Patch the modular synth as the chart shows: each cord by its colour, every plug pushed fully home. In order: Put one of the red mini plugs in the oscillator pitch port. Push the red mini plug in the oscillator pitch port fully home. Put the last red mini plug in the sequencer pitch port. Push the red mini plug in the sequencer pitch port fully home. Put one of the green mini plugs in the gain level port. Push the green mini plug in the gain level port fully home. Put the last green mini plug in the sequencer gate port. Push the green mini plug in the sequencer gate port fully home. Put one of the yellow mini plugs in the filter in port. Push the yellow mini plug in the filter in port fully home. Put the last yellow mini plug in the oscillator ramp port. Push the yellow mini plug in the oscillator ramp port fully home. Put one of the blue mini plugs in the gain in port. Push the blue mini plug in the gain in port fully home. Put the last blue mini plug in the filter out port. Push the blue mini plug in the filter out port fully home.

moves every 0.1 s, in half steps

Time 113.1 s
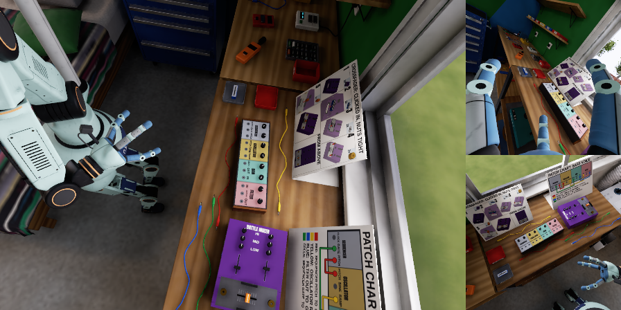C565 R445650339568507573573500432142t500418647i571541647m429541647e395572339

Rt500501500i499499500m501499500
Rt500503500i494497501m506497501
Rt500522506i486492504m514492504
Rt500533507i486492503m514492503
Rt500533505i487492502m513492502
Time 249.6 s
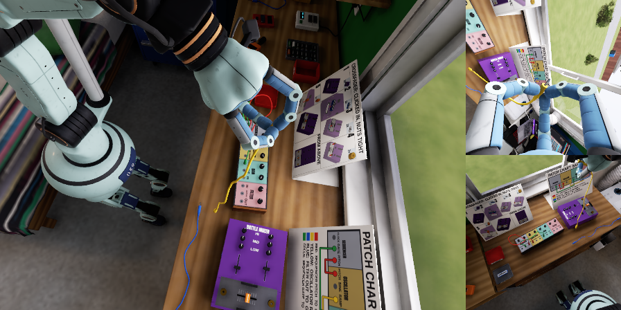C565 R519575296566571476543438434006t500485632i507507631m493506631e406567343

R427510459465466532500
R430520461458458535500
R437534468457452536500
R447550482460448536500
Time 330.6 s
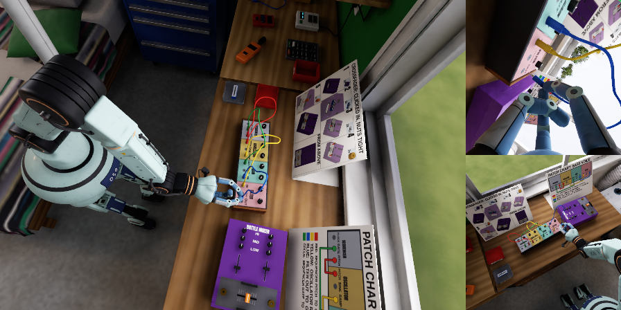C565 R517692302594533488533406496013t500527599i507504646m493504646e429589322

hold
hold
hold
hold
R501500498
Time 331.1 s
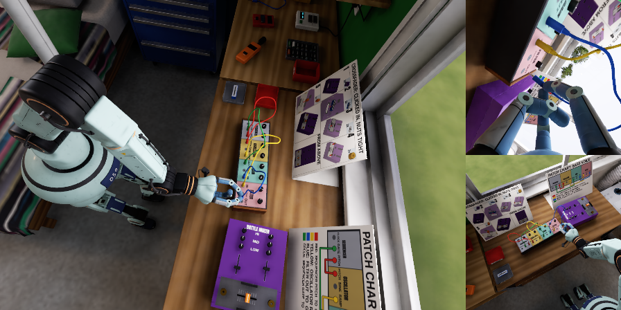C565 R517692302594533489533406496013t500527599i507504646m493504646e429589322

R502506497492498504500
R504510498486496510500
R504510498490496508500
R501510498
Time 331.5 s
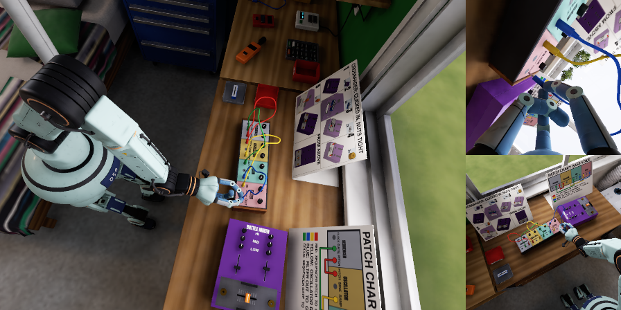C565 R517694302592537488537407503013t500527599i507504646m493504646e429590322

R500510500
R500506500
R500506500
R500508500
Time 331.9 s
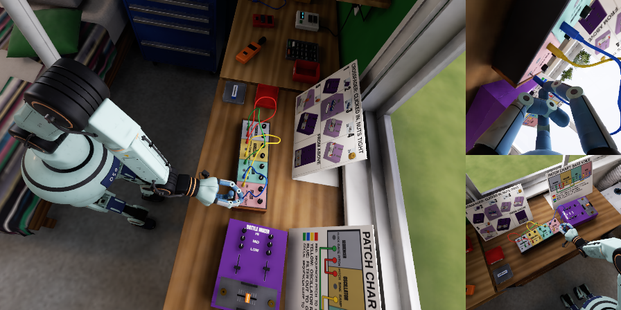C565 R517695302592537488537407503013t500527599i507505646m493505646e431591322

hold
hold
hold
hold
hold
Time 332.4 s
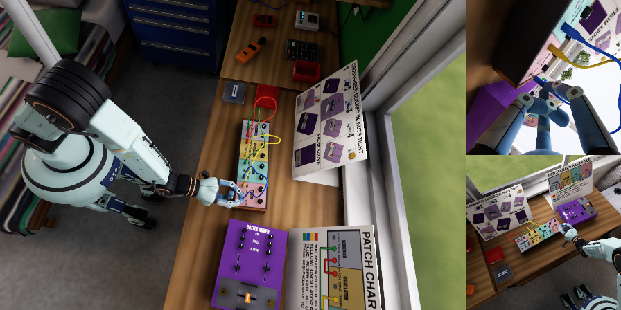C565 R517695302592537488537407503014t500527599i507506646m493505646e431591322

Rt500499498i504502500m496502500
hold
hold
Ri504502500m496502500
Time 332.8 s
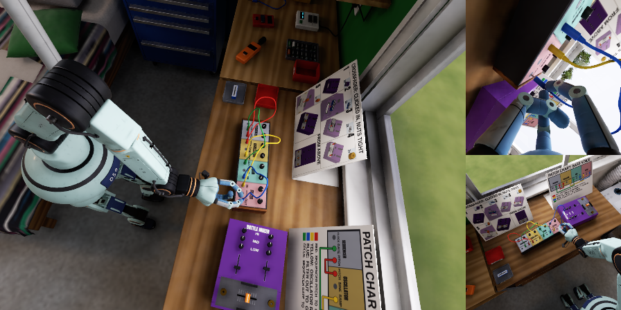C565 R517696302592537488537407503018t500526597i510507646m489507646e431591322

Ri505502500m496502500
Rt500501501
Ri503500501
Rt500501502
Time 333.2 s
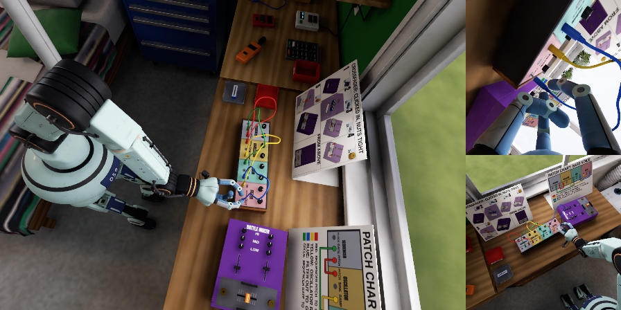C565 R517696302592537488537407503024t500527598i514509646m486509646e431591322

Rt500501502
Rt500501502
Rt500501503
hold
R500500500501502503500
R501498498508504513500
R504498498515506522500
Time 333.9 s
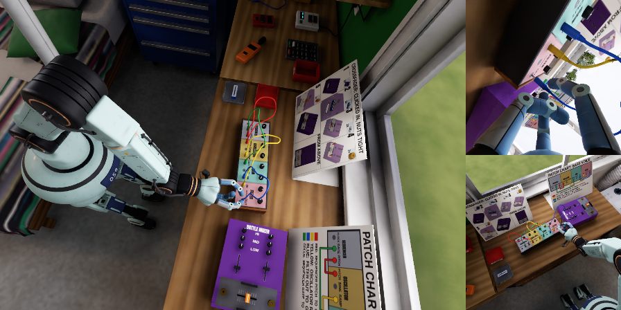C565 R517696302591541488541409500026t500529602i515509647m486509646e430590322

R508496496512504518500
R511498495506502509500
R508500496
hold
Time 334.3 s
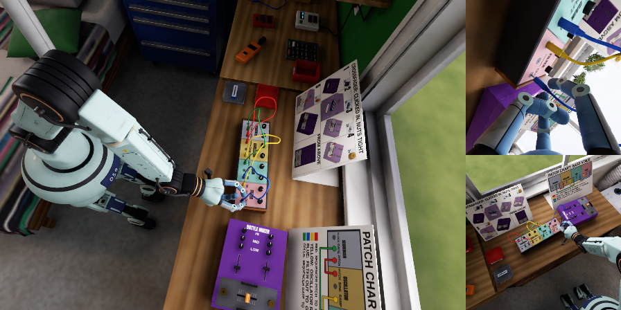C565 R519696301587549489548413493026t500529602i515509647m486509646e428588323

hold
hold
hold
Ri491494499m509494499
hold
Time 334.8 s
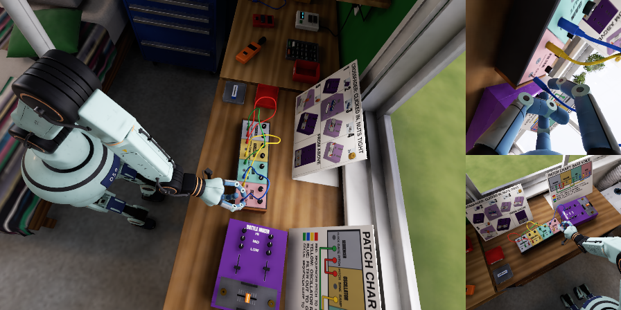C565 R519696301587549489548413494023t500529602i513508647m487508646e428588323

hold
Ri491496497m508495498
Ri487494494m512493496
Ri483493491m515493494
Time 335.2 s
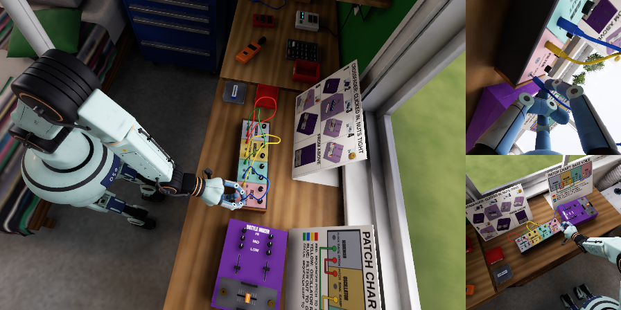C565 R519695301587549489548413494018t500529602i510505648m490505648e427588323

Ri481492489m517493491
Rt500499499i479493487m520493488
Rm521494488
hold
